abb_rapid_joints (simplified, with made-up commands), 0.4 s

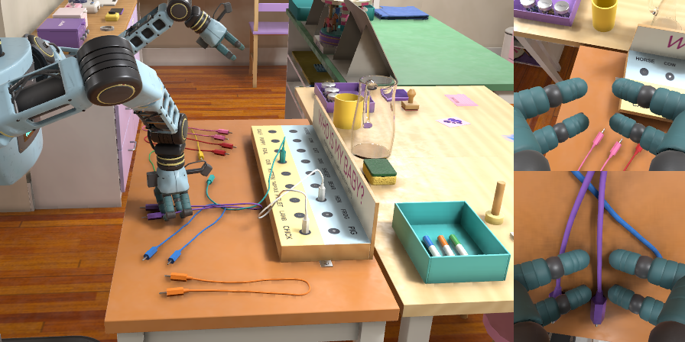R joints 118 8 -133 103 -66 49 -30, 408 -24 -8, 1 0 -100, 28 -96 0, 14, tips 19 -15 109, 19 15 108, -19 15 108, -19 -15 108. L joints 39 62 -6 98 51 -80 110, 591 481 237, 75 15 -64, 20 -98 0, 18, tips 19 17 109, 19 -17 109, -19 -17 109, -19 17 109. Torso joints 561. Base. Camera 461 -1283 696, 9 90 -42, 100 -9 2
T_ROB_R: MoveAbsJ [117.7,7.7,-132.7,103.5,-65.7,49.3,-29.9], v10, fine, tool0;
T_ROB_R: g_MoveTo 14.3;
T_ROB_R: Set_thumb [18.6,-15.1,108.5];
T_ROB_R: Set_index [18.6,15.4,108.4];
T_ROB_R: Set_middle [-18.6,15.4,108.2];
T_ROB_R: Set_ring [-18.6,-15.1,108.2];
T_ROB_L: MoveAbsJ [39.4,61.9,-6.5,98.4,50.7,-80.0,109.7], v10, fine, tool0;
T_ROB_L: g_MoveTo 18.3;
T_ROB_L: Set_thumb [18.6,17.4,109.1];
T_ROB_L: Set_index [18.6,-17.1,109.1];
T_ROB_L: Set_middle [-18.6,-17.1,109.1];
T_ROB_L: Set_ring [-18.6,17.1,109.1];
Set_torso [561.3];
Set_base [0.0,0.0,0.0];

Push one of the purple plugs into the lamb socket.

T_ROB_R: MoveAbsJ [117.5,7.6,-133.0,104.0,-66.2,48.7,-29.2], v10, fine, tool0;
T_ROB_R: g_MoveTo 6.8;
T_ROB_R: Set_thumb [18.6,-10.5,109.3];
T_ROB_R: Set_index [18.6,10.9,109.2];
T_ROB_R: Set_middle [-18.6,10.0,109.6];
T_ROB_R: Set_ring [-18.6,-11.0,109.6];
T_ROB_L: MoveAbsJ [39.6,61.9,-6.5,98.3,50.7,-80.2,109.7], v10, fine, tool0;
T_ROB_L: Set_thumb [18.6,17.2,109.1];
T_ROB_L: Set_index [18.6,-17.4,109.2];
T_ROB_L: Set_middle [-18.6,-17.4,109.2];
T_ROB_L: Set_ring [-18.6,17.4,109.2];
